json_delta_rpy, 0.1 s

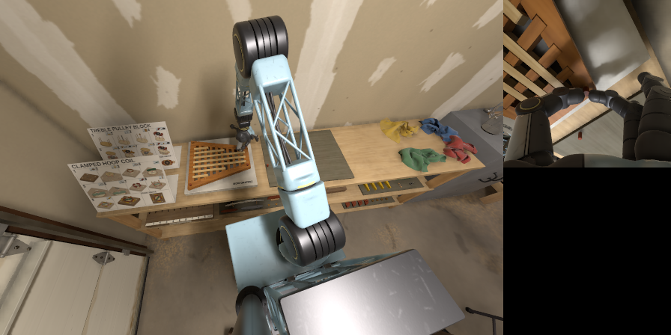R 708 28 67, 4 -2 -100, 62 -78 4, 5, tips 0 -16 157, 30 96 175, 0 12 159, -30 96 175. Base. Head -16 57. Camera 5 184 930, 52 -15 -84, -27 -96 0

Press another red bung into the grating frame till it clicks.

{"arm": {"position": {"x": 0.5, "y": -0.2, "z": -0.7}, "grip": 0.00}}
